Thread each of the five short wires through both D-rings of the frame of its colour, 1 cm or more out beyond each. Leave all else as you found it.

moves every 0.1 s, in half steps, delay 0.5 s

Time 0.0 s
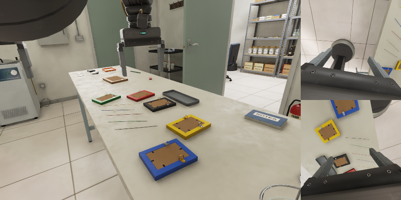C522 R493527377500600500407500464110e533432336 L406521349500600500593500536110e367423302

hold
R500494500 L500494500
R500482500e500482500 L500482500e500482500
R500464500e500464500 L500464500e500464500
R499450498e499452498 L499450498e499452498
R499446498e500452496 L499448498e500452496
R499452498e499456498 L499454498e499456498
R500456500e500458500 L500456500e500458500
R500462500e501460502 L500460500e499460503
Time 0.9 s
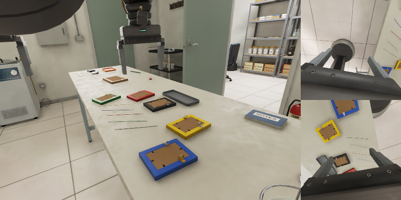C522 R493524377500600500407500464110e533431336 L406518349500600500593500536110e367422302

R500472500e501464506 L500470500e500464504
hold
hold
hold
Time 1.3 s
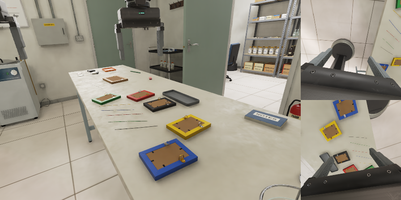C522 R493513377500600500407500464110e533421335 L406508349500600500593500536110e367412301

hold
hold
hold
R502498499
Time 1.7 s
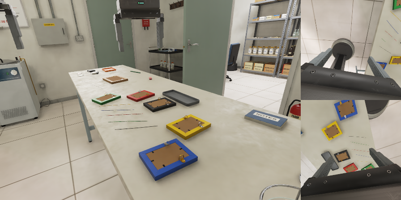C522 R493509377500600500407500464110e533414336 L406503349500600500593500536110e367405302

R507498501501502502500
R516498501501506502500
R524496499499508503500
R530496499500510504500e525504479
R539498497501512506500e533508473
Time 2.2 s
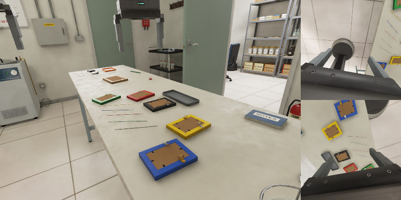C522 R493509377500600500407500464110e533414336 L406503349500600500593500536110e367405302

R542500495500512509500e539514470
R545504492498514510500e542522471
R548510490498516510500e548528466
R549514487497518512500e549534463
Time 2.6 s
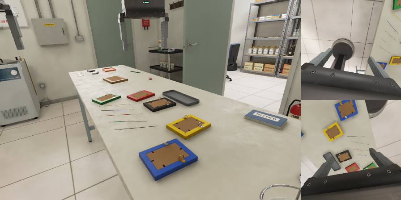C522 R497508377498600500405498468110e536415334 L406503349500600500593500536110e367405302

R546520484496518515500e551542462
R540528481495516518500e551552464
R532536480494514521500e550558465
R523544478493514523500
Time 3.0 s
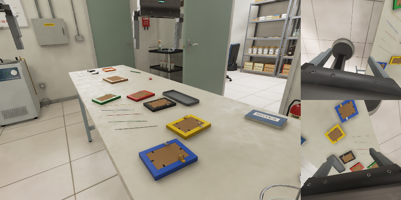C522 R506509376491600500403492477110e544418328 L406503349500600500593500536110e367405302

R512550479492512524500
R497556479490508525500e532578484
R481560480489504528500e529590491
R464562482490500529500e520598499
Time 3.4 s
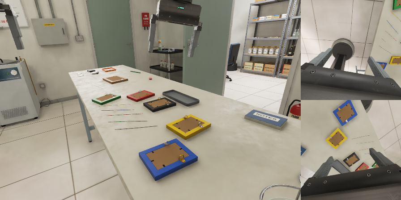C522 R515514373479598499403479490110e555427320 L406503349500600500593500536110e366405302

R448562485490496529500e510598511
R431562487487492528500e496596524
R419554493489488528500e487590537
R408550493488484526500e473586544
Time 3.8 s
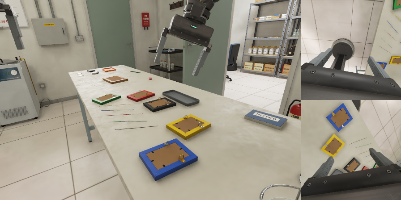C522 R517525368461592495408461499110e564443314 L406503349500600500593500536110e366405302

R395536500492480524500e461578557
R392532497493476521500e452566566
R392524497494474519500e445550569
R392512501496470515500e434536574
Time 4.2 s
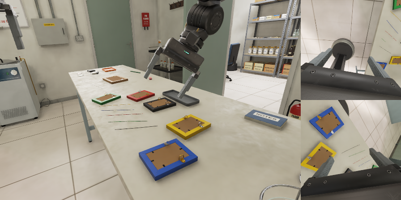C522 R505538365443581486418442500110e566463317 L406503349500600500593500536110e367405302

R394504500499468512500e427524575
R402496501501468506500e424506577
R410490502504468503500e422492573
R421494512512466501500e418480573
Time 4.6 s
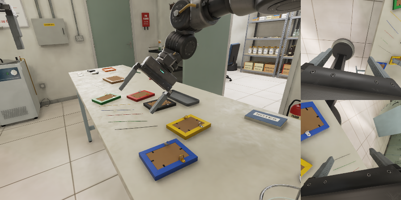C522 R484546364433568471430429492110e558480328 L406503349500600500593500536110e367405302

R437508526525462497500e415470568
R449516542535460494500e414458562
R460514550538460491500e413450555
R472508558540460487500e418442546
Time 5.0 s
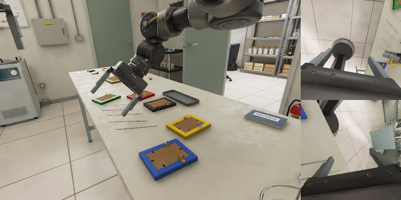C522 R462547365437563455439424478110e543485344 L406503349500600500593500536110e367405302

R485504565542460486500e424438535
R495500571544460485500e431438531
R503494574543462484500e437434522
R509486573540466483500e446438513
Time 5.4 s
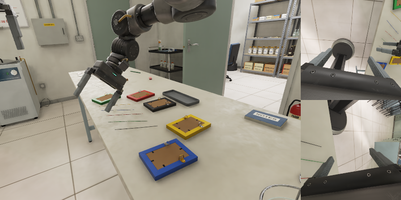C522 R449548371452574452448432448110e526479359 L406503349500600500593500536110e367405302

R512478574536468483500e449444509
R513472569532472483500e452448506
R514470562528476484500e459450502
R515472553524480486500
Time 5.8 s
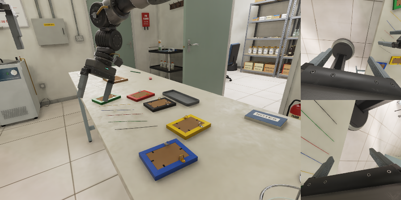C522 R446549385472590466463457418110e509466367 L406503349500600500593500536110e367405302

R513472545521482488500
R510476535516486488500
R506482526512492492500
R503490514506496495500
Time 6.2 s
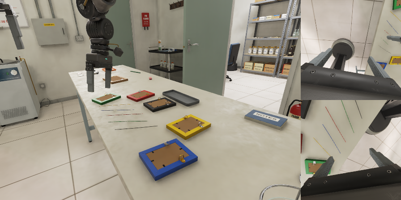C522 R449545399487598483478481404110e498454369 L406502349500600500593500536110e367405302

hold
hold
hold
R500520500500500500460
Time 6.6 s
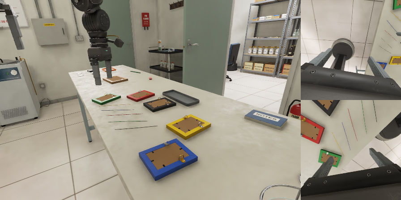C522 R452539409499600498490498400110e492447369 L406503349500600500593500536110e367405302

R499540503500500500460
R497558504500498500460
R495566504501498502460
R497570504501500502460
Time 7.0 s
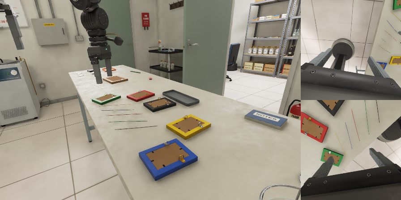C522 R452538411500600500492500400110e491446369 L406503349500600500593500536110e367405302

R497568504501500502460
R497570504500500500465
R497566504
R497560504
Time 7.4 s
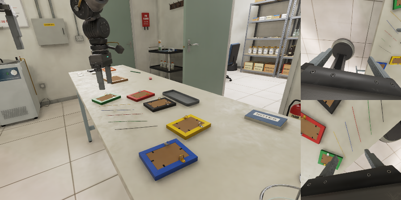C522 R451547411500600500492500400075e490451370 L406503349500600500593500536110e367405302

R498552501
R498538501
R500524500
R500516500
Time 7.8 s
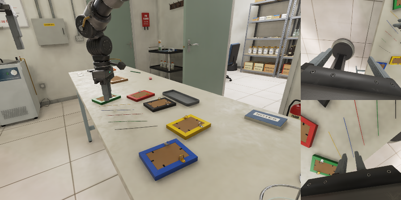C522 R451562412500600500492500400018e487462371 L406503349500600500593500536110e367405302

R500512500
hold
hold
hold
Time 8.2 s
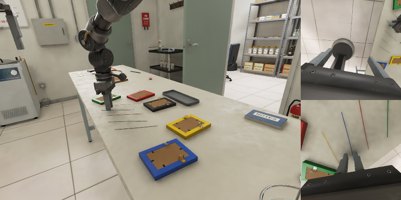C522 R451572413500600500492500400018e484470371 L406503349500600500593500536110e367405302

hold
R498504501500500500497
R498502501
hold
hold
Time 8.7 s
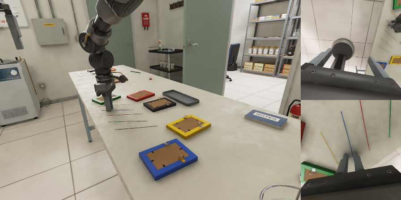C522 R451573413500600500492500400018e484471371 L406503349500600500593500536110e367405302

R500502500500500500497
hold
R500502500500500500497
hold
R500502500500500500497
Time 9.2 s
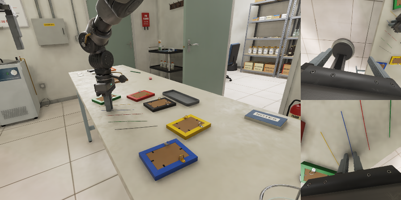C522 R451573413500600500492500400015e483471371 L406503349500600500593500536110e367405302

hold
hold
hold
R507480492
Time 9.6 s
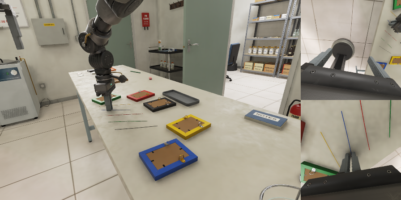C522 R451573413500600500492500400008e483471371 L406503349500600500593500536110e367405302

R518458482498502501496
R538442464495514498500
R558442441491528495500
R572450428487540491500
R576464423485548487500e570476484
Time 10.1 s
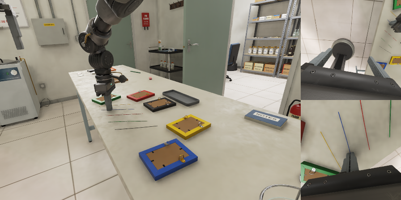C522 R450573413500600500492500400001e483471371 L406503349500600500593500536110e367405302

R578474422483556484500e563484483
R580480421482560482500e562490481
R579484420483562479500e553484481
R579488420484562477500e542484482
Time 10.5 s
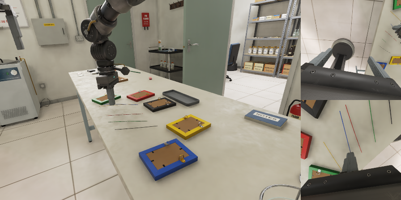C522 R458563405501600497482497402000e496464370 L406503349500600500593500536110e367405302

R573492427486556476500e539490483
R561496437487548477500e525488488
R543502457491534482500
R526504472494522487500
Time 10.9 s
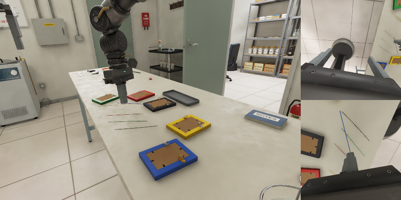C522 R474557389508599485446491416000e510460366 L406503349500600500593500536110e367405302

R511502486
R505500496499504498500
hold
R500500500
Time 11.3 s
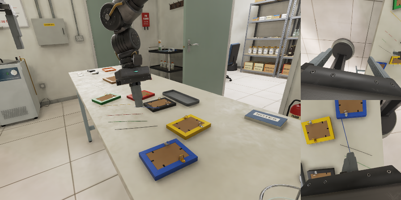C522 R489555374515595471416496445000e519457363 L406503349500600500593500536110e367405302

hold
hold
hold
R500508500505500502500
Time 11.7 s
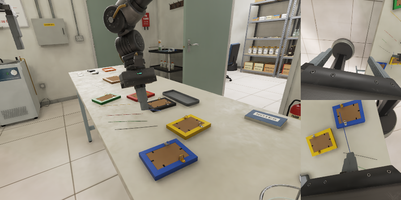C522 R493556371517593467411500454000e521457362 L406503349500600500593500536110e367405302

R500516500514500506500
R500526500520500510500
R500532500525500515500
R500536500527500514500
R501534497527500514500
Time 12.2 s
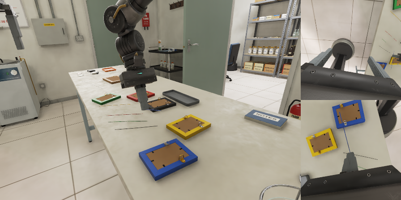C522 R493556371516593467411500455000e521457362 L406503349500600500593500536110e367405302

R500532496521500512500e548530470
R504528494515500508500e535532472
R506518490509500505500e523516484
R508508485
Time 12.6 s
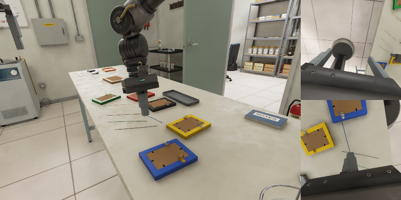C522 R493562371509598482411500454000e528460358 L406503349500600500593500536110e367405302

R507500483
R508500480
R511500477
R514500473
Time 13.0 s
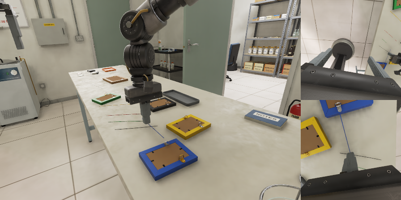C522 R493568370502600495411500454000e537465352 L406503349500600500593500536110e367405302

R516500468
R518500464
R518500464e527512474
R517498465e524516473
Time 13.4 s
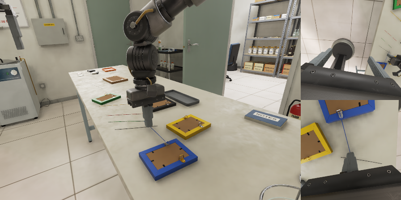C522 R495569366502600496411500454000e541466349 L406503349500600500593500536110e367405302

R516498468e522510476
R514500473e518498482
R511502477
R511498477
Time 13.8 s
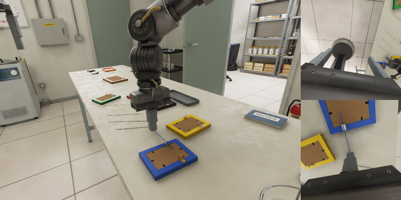C522 R499569360502600497411500454000e545467345 L406503349500600500593500536110e367405302

R514500473
R515500471
R514502473
R511500477
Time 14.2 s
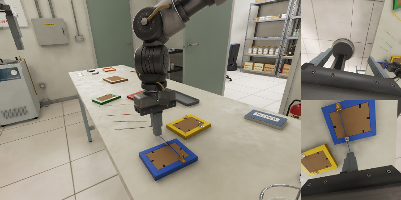C522 R502569353502600496411500454000e550469340 L406503349500600500593500536110e367405302

R506500486
hold
hold
hold
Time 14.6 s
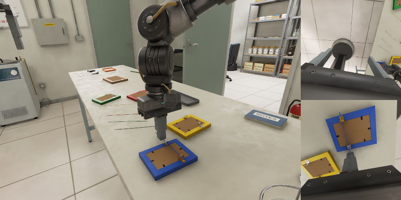C522 R505569348502600496411500454000e553469336 L406503349500600500593500536110e367405302

R500500500500500500513
hold
hold
hold
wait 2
